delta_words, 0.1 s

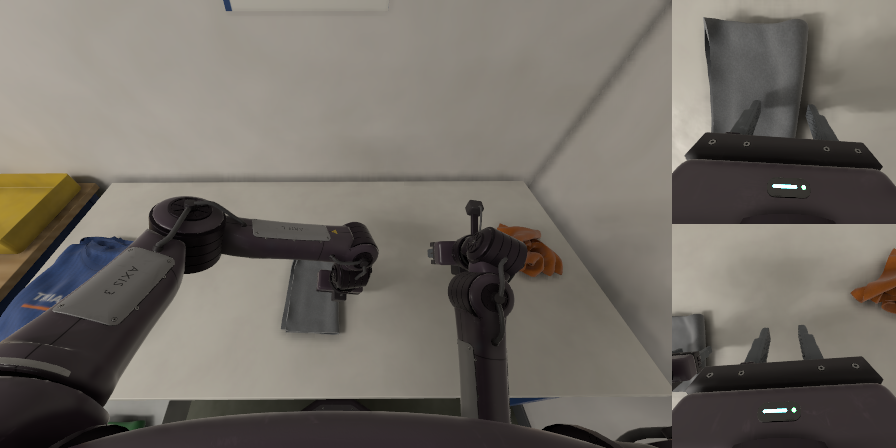R 258 524 344, -1 84 54, 100 0 1, 40. L -12 680 324, -21 94 26, 98 21 1, 66. Base. Head 0 50. Camera 1514, 0 77 64, 100 0 0

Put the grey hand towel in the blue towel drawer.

L down 12 near 1 tipaway 0 B500500500
